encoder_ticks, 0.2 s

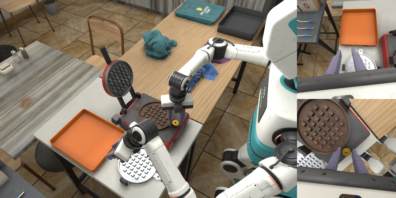R joints 90 1 -84 77 -91 96 -39, 452 58 899, 0 -1 -100, -91 -42 0, 38. L joints 62 47 -36 96 -126 92 27, 620 331 983, 57 -1 -82, -2 -100 0, 36. Torso joints 302. Base. Camera 298 689 1770, 27 -61 -74, -93 -37 -4
3074,2055,1089,2919,1010,3139,1605,38,2752,2587,1640,3138,610,3099,2356,36,302,0,0,2048

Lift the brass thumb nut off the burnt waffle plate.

3074,2057,1089,2925,1007,3138,1904,38,2752,2587,1640,3138,610,3099,2356,36,302,0,0,2048
